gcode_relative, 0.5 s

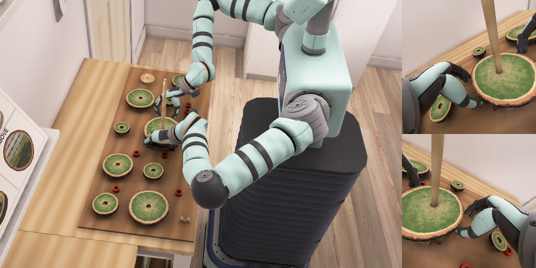R 452 -47 54, 4 35 -93, 99 -13 0, 38, tips 17 15 105, 20 64 105, 5 67 105. L 452 99 56, 2 -33 -94, -100 -8 0, 53, tips 12 -7 104, 17 -73 105, 3 -72 105. Base. Camera 347 1019 1083, -2 -69 -72, -99 -8 10

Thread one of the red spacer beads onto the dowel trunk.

T1 G91 G1 X-4.7 Y-81.5 Z13.9 A0.1 B-0.1 C7.4 S40.7
T1 M100 (thumb) -5.7 -2.4 0.1
T1 M100 (index) 0.1 1.8 -0.2
T2 G91 G1 X8.4 Y47.0 Z32.6 A-2.1 B0.3 C-10.7 S55.1
T2 M100 (index) 0.6 -1.0 0.2
